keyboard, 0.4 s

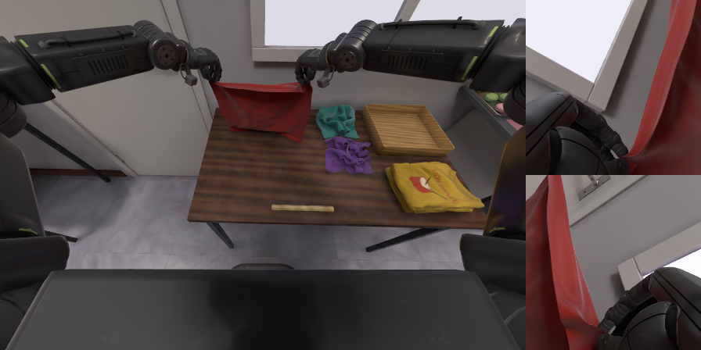R 127 315 551, 1 93 37, -69 -26 68, 0, tips 13 35 103, 18 47 105, 3 45 105, -10 41 102, -23 42 92. L -155 315 559, 0 93 37, -68 27 -68, 0, tips 12 -36 103, 18 -48 105, 3 -46 105, -10 -42 102, -23 -44 92. Base. Head 0 58. Camera 1367, 0 85 53, 100 0 0

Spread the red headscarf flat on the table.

R> d1 f37 s36 k4 L> d1 f37 s37 k4
